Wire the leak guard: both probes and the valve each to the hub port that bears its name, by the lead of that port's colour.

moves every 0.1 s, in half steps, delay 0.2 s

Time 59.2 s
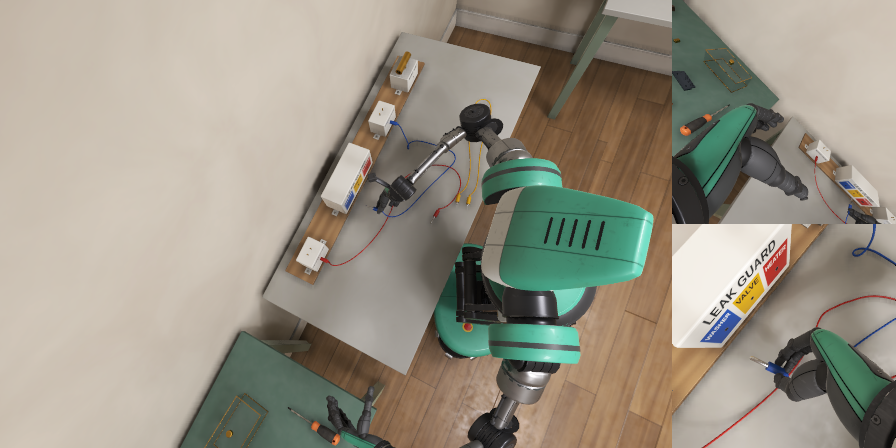C570 R477827368450574455517560578007t515538623i524561625m506559624r490543556l478542551e562785421 L459758218485536592594475525096t515512623i521394624m504394625r487393622l472396602e548797190

R501500502497500499500
hold
hold
R496502500497500499500
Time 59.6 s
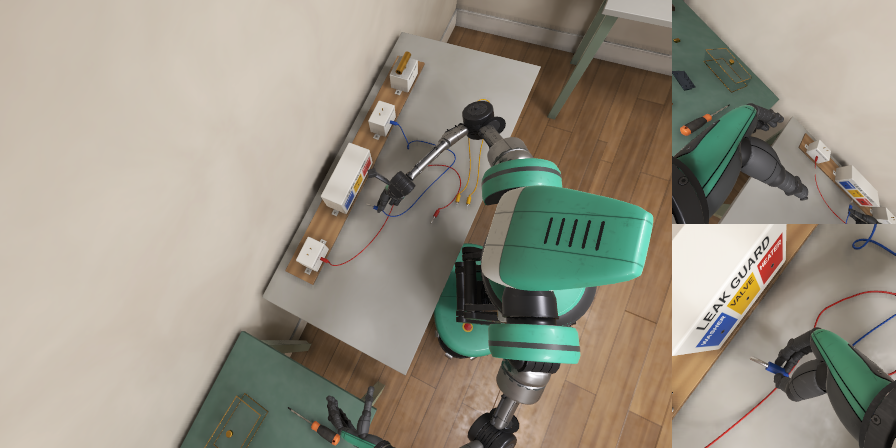C570 R478827368450573453519562576007t515538623i524561625m506559624r490543556l478542551e563784422 L459758218485536592594475525096t515512623i521394624m504394625r487393622l472396602e548797190

R492504501494502496500
R483506507487504490500
R476510509482506486500
R465516514476508482500
R455518516472510479500
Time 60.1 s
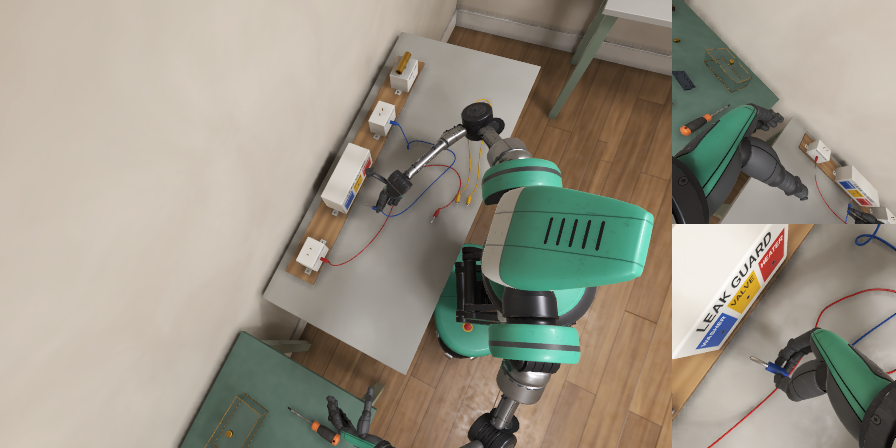C570 R476827369452572450522565573007t515538623i524561625m506559624r490543556l478542551e562785421 L459758218485536592594475525096t515512623i521394624m504394625r487393622l472396602e548797190

R452518519475508480500
R454514520482506486500
R465510516489504494500
R478506511
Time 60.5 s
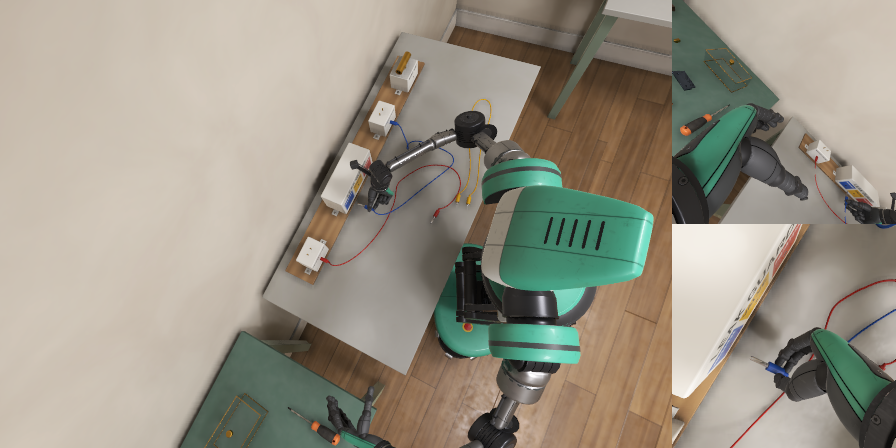C570 R467831371459569440536573559007t515538623i524561625m506559624r490543556l478542551e555790417 L459758218485536592593475525096t515512623i521394624m504394625r487393622l472396602e548797190

R491502505500500500500
hold
hold
hold
